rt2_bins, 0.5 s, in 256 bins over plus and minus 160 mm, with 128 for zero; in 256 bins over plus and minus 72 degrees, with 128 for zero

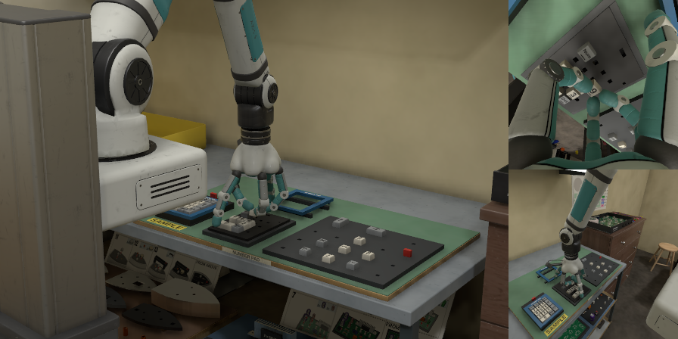R 521 137 51, 0 0 -100, 10 -100 0, 15, tips 0 -15 133, 90 -29 145, 9 13 133, -9 13 133, -89 -29 145. Base. Camera -658 -990 640, 69 66 -29, 69 -72 0

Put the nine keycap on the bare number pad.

0 128 128 121 128 128 129 255 128 130 127 128 128 128 127 127 126 129 127 127 128 128 128 128 128 128
